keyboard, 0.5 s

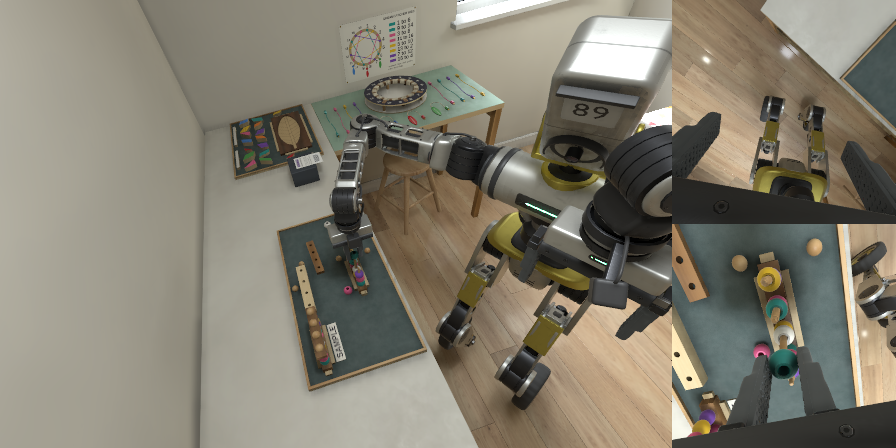R -61 752 593, 0 100 0, 97 0 26, 24. L 248 425 228, 0 100 0, -67 0 74, 110. Base. Camera 891, -11 72 69, 99 15 0

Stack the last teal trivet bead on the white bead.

R> f39 x8
